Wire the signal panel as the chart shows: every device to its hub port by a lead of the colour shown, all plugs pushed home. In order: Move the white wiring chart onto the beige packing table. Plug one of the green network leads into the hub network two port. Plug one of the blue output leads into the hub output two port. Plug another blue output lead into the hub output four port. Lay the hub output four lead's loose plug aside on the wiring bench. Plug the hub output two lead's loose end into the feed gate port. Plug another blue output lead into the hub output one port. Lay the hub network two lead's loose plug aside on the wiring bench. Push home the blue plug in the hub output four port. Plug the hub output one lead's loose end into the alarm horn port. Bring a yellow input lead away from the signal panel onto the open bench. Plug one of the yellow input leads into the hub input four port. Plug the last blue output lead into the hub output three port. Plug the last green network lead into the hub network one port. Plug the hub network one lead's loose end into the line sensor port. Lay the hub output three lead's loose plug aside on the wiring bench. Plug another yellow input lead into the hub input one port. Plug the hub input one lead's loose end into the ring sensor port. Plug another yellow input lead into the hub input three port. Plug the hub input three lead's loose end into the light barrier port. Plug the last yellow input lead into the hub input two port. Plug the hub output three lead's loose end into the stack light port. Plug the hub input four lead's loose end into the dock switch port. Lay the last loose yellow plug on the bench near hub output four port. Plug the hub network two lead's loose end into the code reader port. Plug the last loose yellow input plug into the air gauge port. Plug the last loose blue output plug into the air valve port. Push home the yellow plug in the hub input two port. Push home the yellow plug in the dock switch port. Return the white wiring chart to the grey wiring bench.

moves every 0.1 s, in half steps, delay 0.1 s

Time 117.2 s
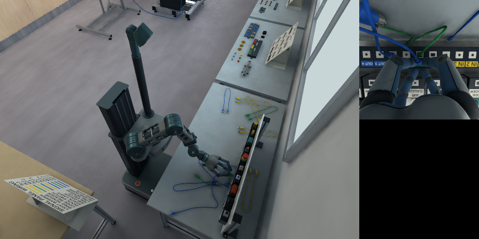C554 R571823384585534460552434554017t500481658i522500658m500517656r485500656e486740417

R451484447507502515500
R444498422508500518500
R446510406508498518500e465456413
R450518405508500518500e461468414
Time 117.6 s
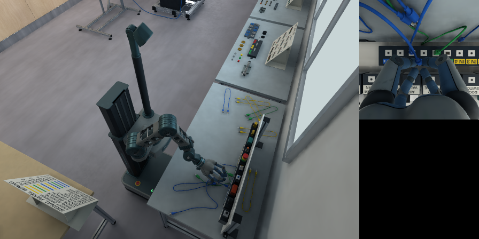C554 R560821371580545462559437550017t500481658i522500658m500517656r485500656e479729408

R458520411509500516500
R470522417509498514500
R487524435506498513500
R500520456505498509500
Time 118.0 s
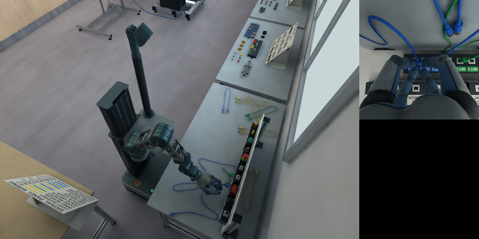C554 R552826353575556464566442547017t500481658i522500658m500517656r485500656e473725391

R506512479
hold
hold
R500500500
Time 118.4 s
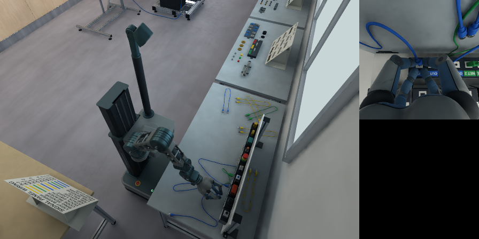C554 R553828349574559466567443547017t500481658i522500658m500517656r485500656e473726386

hold
hold
hold
hold
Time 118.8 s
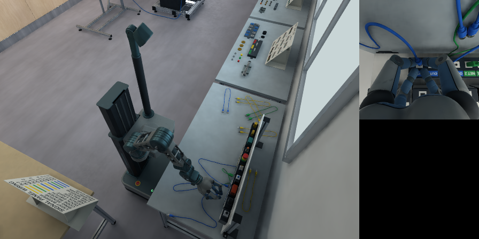C554 R553828349574559466567443547017t500481658i522500658m500517656r485500656e473727386

R502500499502508506500t500505498i491501496m500497499r503500499
R504498499503514509500t500512494i481501490m500487493r513500493
R507498502506514511500t500519489i470501482m500477486r523500485
R506498500506516511500t500520488i468501480m500477485r523500484
